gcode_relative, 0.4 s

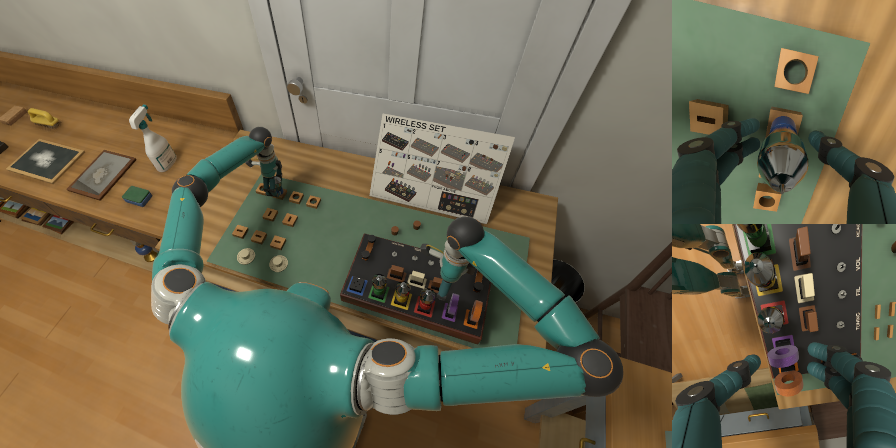R 332 -302 215, 0 0 -100, 99 -12 0, 50, tips 0 -34 146, 12 34 146, -12 33 147. L 600 353 62, 0 -1 -100, 99 16 0, 52, tips 0 36 146, 12 -34 147, -12 -34 147. Base. Camera -133 -262 1118, 50 27 -82, 36 -93 -8

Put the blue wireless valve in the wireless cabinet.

T2 G91 G1 X0.4 Y0.2 Z-10.0 A0.0 B0.0 C0.0 S52.0
